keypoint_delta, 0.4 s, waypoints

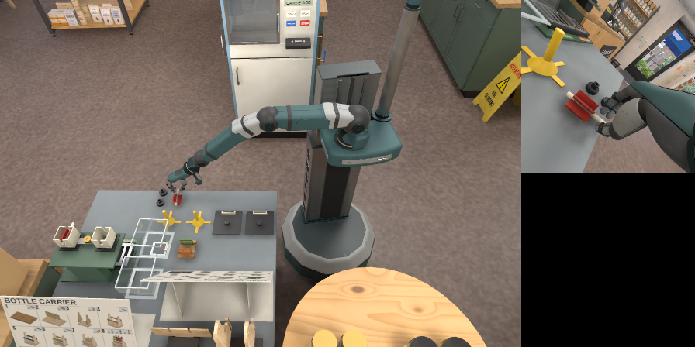R -454 1271 992, -17 99 0, -98 -17 -5, 18, tips 15 31 125, 23 63 126, 7 63 125. Base. Camera 2067, -4 76 64, 100 5 0

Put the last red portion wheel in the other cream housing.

R498511500503501500494499500t500500500m500501500 B500500500
